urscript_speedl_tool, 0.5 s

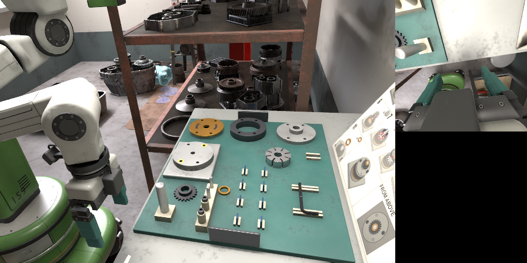R -206 416 389, 0 100 0, -21 0 -98, 94. Base. Camera 507, -4 52 85, 100 8 0

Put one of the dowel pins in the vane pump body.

speedl(in_tool([0.099, -0.104, -0.017, 0.00, 0.00, -0.88]), a=5)
rq_move(109)
set_base([0.000, 0.000, 0.000])
